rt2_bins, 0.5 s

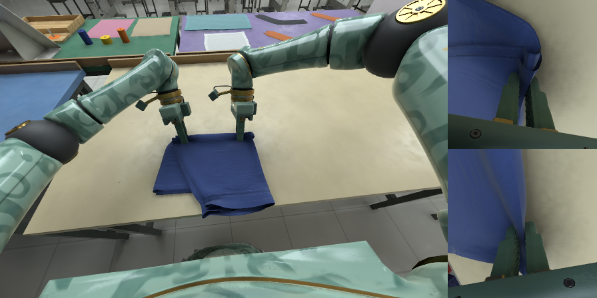R 500 -91 18, -46 5 -89, 89 2 -46, 9. L 508 93 19, -47 -13 -87, 88 -7 -47, 9. Base. Head -6 57. Camera 198 -7 420, 54 -5 -84, -10 -99 0

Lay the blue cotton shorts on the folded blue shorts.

0 122 127 146 129 120 128 245 120 128 145 128 119 128 244 128 128 128 128 128
